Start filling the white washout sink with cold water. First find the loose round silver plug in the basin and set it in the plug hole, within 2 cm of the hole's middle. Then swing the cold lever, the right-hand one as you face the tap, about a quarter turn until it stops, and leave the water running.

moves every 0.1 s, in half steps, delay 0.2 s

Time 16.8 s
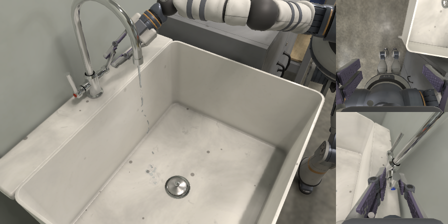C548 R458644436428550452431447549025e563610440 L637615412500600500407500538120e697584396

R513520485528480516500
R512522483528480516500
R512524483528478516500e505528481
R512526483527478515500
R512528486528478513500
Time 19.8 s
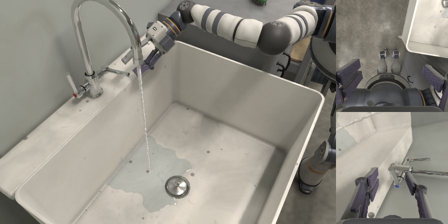C548 R476648439428549452452414484069e572618427 L637615412500600500407500538120e697584396

R546456510492504493500
R532468508493504495500
R518482504
hold
hold
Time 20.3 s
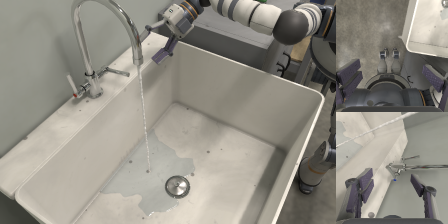C548 R486638442428549452448415492080e579610426 L637615412500600500407500538120e697584396

hold
hold
hold
hold
hold
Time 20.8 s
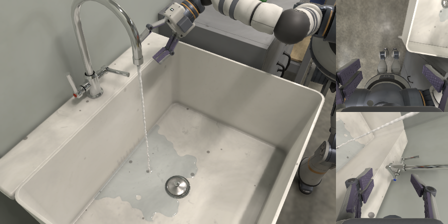C548 R486638442428550451447415492080e579610426 L637615412500600500407500538120e697584396

hold
hold
hold
hold
hold
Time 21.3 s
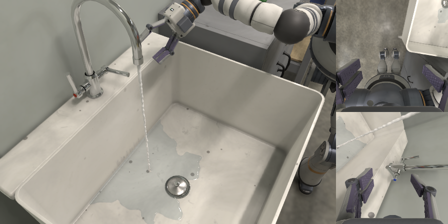C548 R486638442428550451447415492080e579610426 L637615412500600500407500538120e697584396

hold
hold
hold
hold
hold
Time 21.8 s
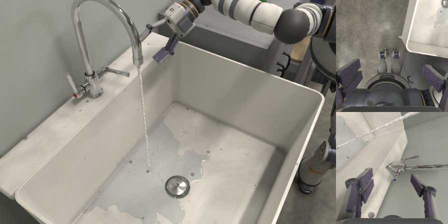C548 R486638442428550451447415492080e579610426 L637615412500600500407500538120e697584396

hold
hold
hold
hold
hold
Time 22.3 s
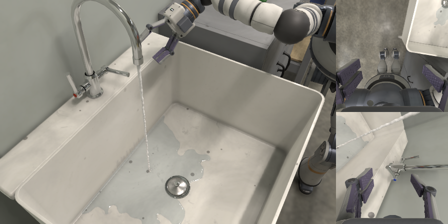C548 R486638442428550451447415492080e579610426 L637615412500600500407500538120e697584396

done
